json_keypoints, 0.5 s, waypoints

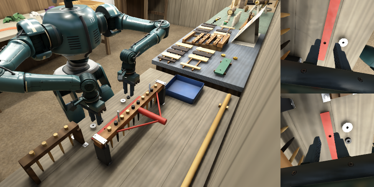R 408 -175 106, 1 0 -100, -99 -17 -1, 30. L 369 64 113, 2 -5 -100, -98 -17 -1, 30. Base. Camera 953 -438 702, -56 56 -61, 71 70 -1
{"right": {"points": [406.2, -174.9, 225.6, 432.2, -170.8, 105.9, 382.9, -179.2, 105.3]}, "left": {"points": [366.5, 70.2, 233.0, 344.0, 59.4, 113.0, 393.3, 68.0, 113.4]}, "base": [0.0, 0.0, 0.000]}

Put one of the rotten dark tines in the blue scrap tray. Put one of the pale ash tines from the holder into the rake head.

{"right": {"points": [404.4, -235.2, 318.9, 430.1, -231.2, 199.1, 380.8, -239.6, 198.7]}, "left": {"points": [393.8, 45.3, 342.9, 373.0, 20.1, 224.8, 422.3, 28.7, 224.8]}, "base": [-0.1, 0.0, 0.000]}
